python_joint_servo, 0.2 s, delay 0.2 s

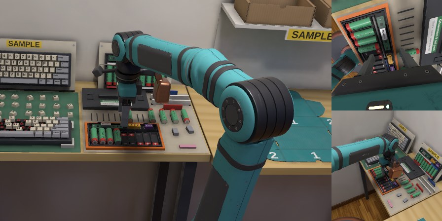R joints 0 -13 119 0 74 111, 510 2 53, 0 0 -100, 94 -35 0, 70. Camera -721 670 917, 72 -47 -51, -49 -86 12
arm.servo_j([-0.002, -0.231, 2.085, 0.004, 1.285, 1.929])
arm.gripper.move(0.070)

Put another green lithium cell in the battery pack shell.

arm.servo_j([0.089, -0.141, 2.019, -0.002, 1.256, 1.849])
